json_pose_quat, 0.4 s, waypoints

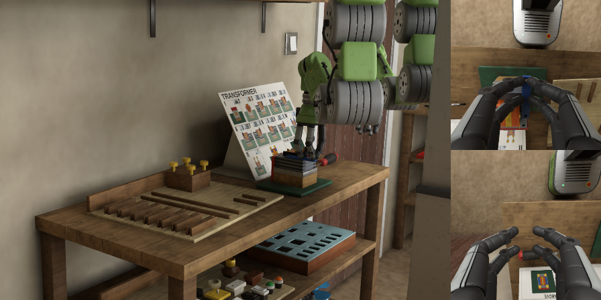R 332 -504 135, 0 0 -100, 0 100 0, 22, tips 18 -19 147, 18 19 147, -18 19 147, -18 -19 146. L 346 -125 115, -1 4 -100, -1 100 4, 1, tips 19 8 145, 18 -9 145, -18 -9 145, -18 11 146. Base. Camera -513 1476 536, 57 -79 -22, -81 -59 2
{"right": {"position": [0.332, -0.504, 0.135], "rotation": [0.001, -0.001, -1.000, 0.001], "gripper": 0.022, "thumb": [0.018, -0.019, 0.147], "index": [0.018, 0.019, 0.147], "middle": [-0.018, 0.019, 0.147], "ring": [-0.018, -0.019, 0.146]}, "left": {"position": [0.346, -0.125, 0.115], "rotation": [0.004, 0.004, -1.000, -0.022], "gripper": 0.001, "thumb": [0.019, 0.008, 0.145], "index": [0.018, -0.009, 0.145], "middle": [-0.018, -0.009, 0.145], "ring": [-0.018, 0.011, 0.146]}, "base": [0.000, 0.000, 0.000]}

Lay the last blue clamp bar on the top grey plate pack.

{"right": {"position": [0.332, -0.505, 0.135], "gripper": 0.023, "thumb": [0.018, -0.020, 0.146], "index": [0.018, 0.020, 0.147], "ring": [-0.018, -0.019, 0.147]}, "left": {"position": [0.347, -0.125, 0.116], "gripper": 0.020, "thumb": [0.019, 0.019, 0.147], "index": [0.018, -0.018, 0.147], "middle": [-0.018, -0.019, 0.147], "ring": [-0.018, 0.018, 0.147]}}
